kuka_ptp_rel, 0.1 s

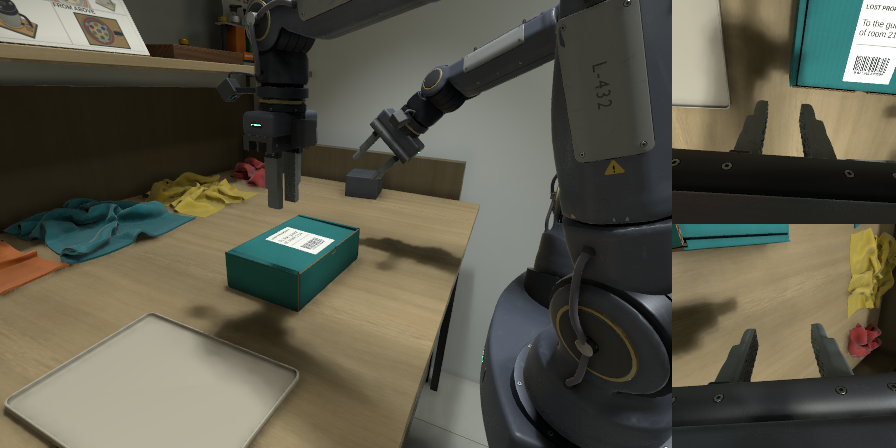R joints -84 42 -93 117 56 28 -134, 498 -165 192, 67 2 -75, 75 2 67, 50. L joints -37 27 -30 82 -7 77 12, 483 163 204, 0 0 -100, 2 -100 0, 30. Torso joints 451. Base. Camera 173 576 363, 44 -82 -36, -87 -49 4

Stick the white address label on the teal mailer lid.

END
